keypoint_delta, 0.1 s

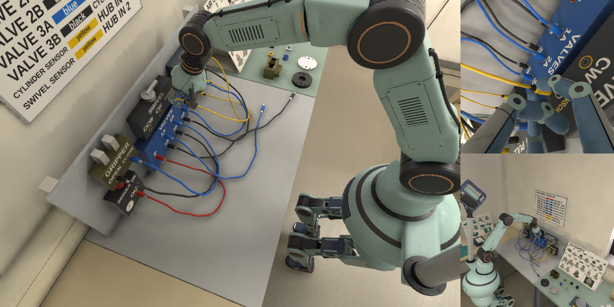R -138 582 534, -30 95 11, -89 -32 32, 18, tips 0 28 101, 11 1 143, -11 1 143. Base. Camera 787, 1 86 51, 100 -1 0

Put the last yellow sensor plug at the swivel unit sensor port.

R500500500496498501504501499t500500500i481499489m520499489
